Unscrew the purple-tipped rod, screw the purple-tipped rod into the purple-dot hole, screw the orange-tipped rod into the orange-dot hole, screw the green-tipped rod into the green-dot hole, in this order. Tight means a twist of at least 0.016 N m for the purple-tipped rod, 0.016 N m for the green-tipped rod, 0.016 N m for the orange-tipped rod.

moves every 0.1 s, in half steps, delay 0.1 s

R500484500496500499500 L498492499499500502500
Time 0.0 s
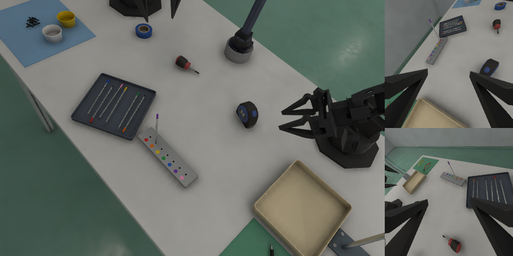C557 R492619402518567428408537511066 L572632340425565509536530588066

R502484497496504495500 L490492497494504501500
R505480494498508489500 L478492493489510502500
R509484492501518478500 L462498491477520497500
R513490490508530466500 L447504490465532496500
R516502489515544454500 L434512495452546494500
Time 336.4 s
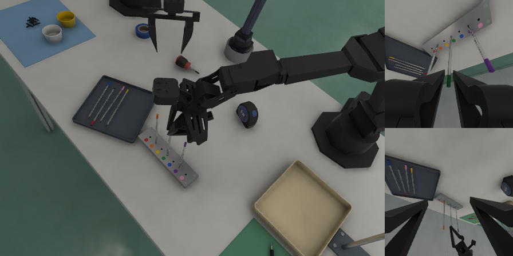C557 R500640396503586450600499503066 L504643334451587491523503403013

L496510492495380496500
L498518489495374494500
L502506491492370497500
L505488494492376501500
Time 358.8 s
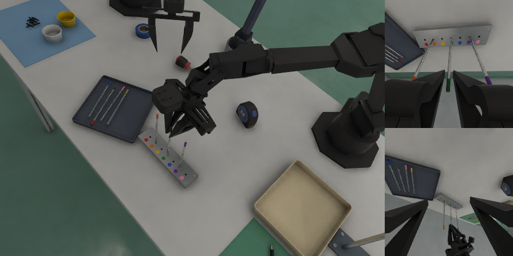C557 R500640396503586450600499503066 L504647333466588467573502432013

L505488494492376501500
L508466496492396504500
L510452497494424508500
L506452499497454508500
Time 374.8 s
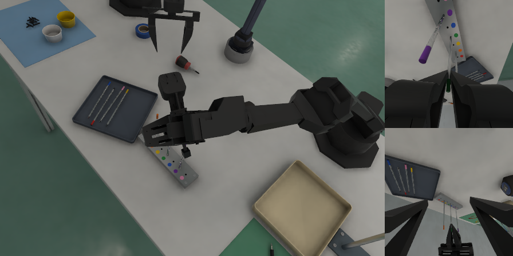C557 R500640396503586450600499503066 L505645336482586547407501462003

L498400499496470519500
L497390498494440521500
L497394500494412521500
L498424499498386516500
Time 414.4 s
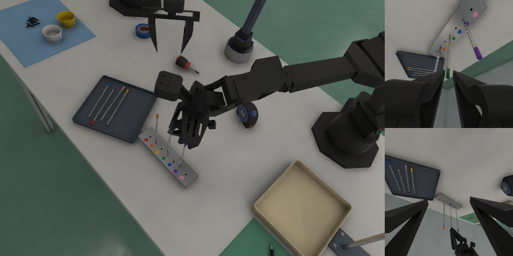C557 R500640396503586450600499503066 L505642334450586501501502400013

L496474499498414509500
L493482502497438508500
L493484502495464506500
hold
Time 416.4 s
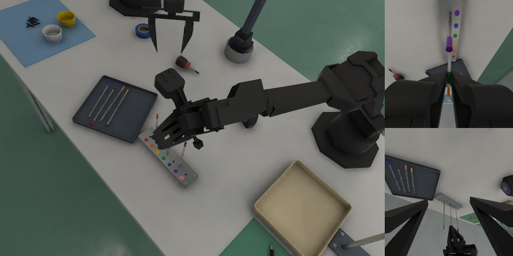C557 R500640396503586450600499503066 L505644336471587541417500444003

L504480495501546506500
L502480494501524506500
hold
hold
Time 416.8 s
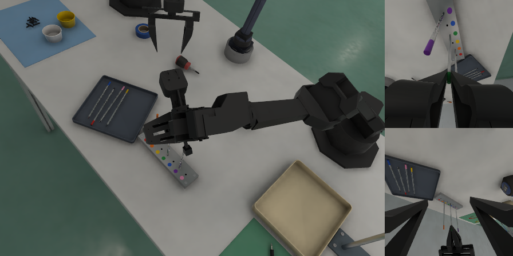C557 R500640396503586450600499503066 L505644336480586547408500461003

L500480493499502504510
L500480493498500506509
hold
L498482499499500504500
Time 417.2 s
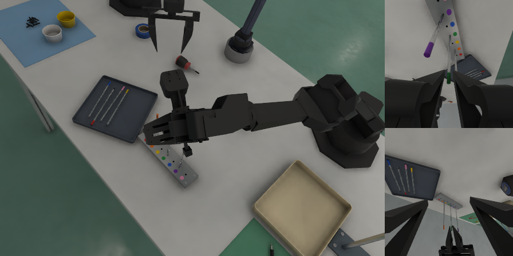C557 R500640396503586450600499503066 L505644336480586547408500462012

L498476499
hold
hold
hold
L503470490498500506540
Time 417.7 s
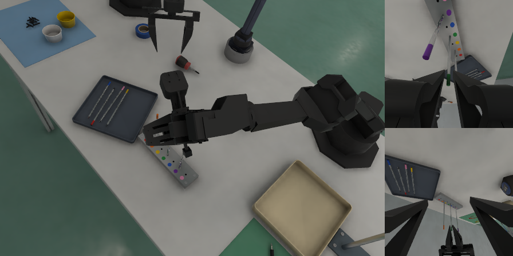C557 R500640396503586450600499503066 L505644336480586547408499462012

L509458482498500506540
L523422473497500510540
L540386467494500515540
L557362468492494517532
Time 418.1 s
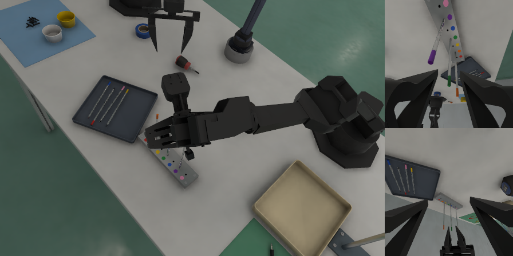C557 R500640396503586450600499503066 L507643333481586547408500462038

L571350476489484514500
L576370492488466509500
L574400511487448500500
L569432522488428496500
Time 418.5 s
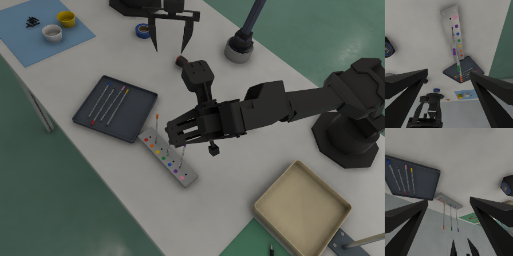C557 R500640396503586450600499503066 L518629330475588540414499449066

L563454530488414496500
L557468531488404499500
L554474531488398506500
L553478530492398514500
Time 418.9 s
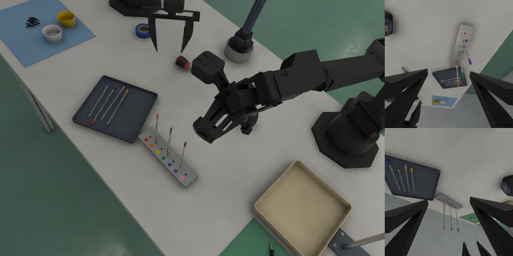C557 R500640396503586450600499503066 L525628333467592523444501417066

L554482531493400522500
L553486530498410529500
L548488529501424531500
L539490525503444530500
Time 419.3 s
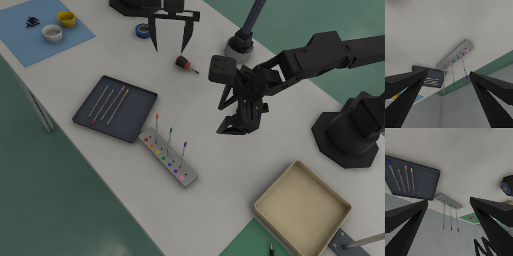C557 R500640396503586450600499503066 L534631338454589498502499400066

L528492519502460524500
hold
hold
hold
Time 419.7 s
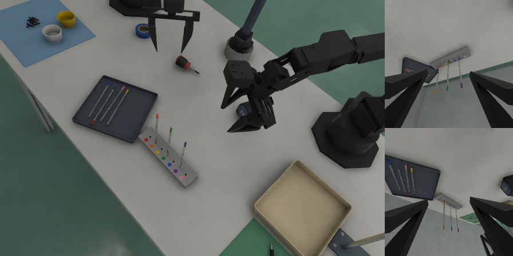C557 R500640396503586450600499503066 L537634340449586491519501402066

hold
hold
hold
hold
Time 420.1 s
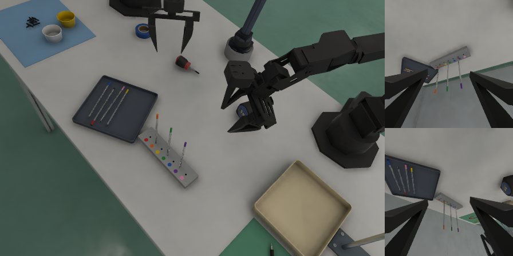C557 R500640396503586450600499503066 L537634340449586491519500402066

hold
hold
hold
hold
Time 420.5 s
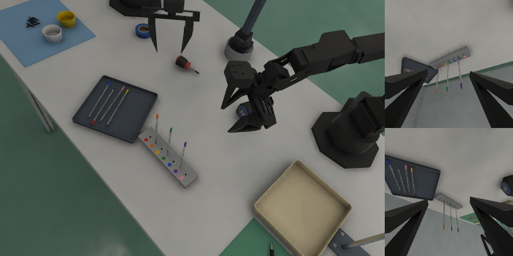C557 R500640396503586450600499503066 L537634340449586491519500402066

hold
hold
hold
hold
hold
hold
hold
hold
hold
hold
hold
L500470503
done
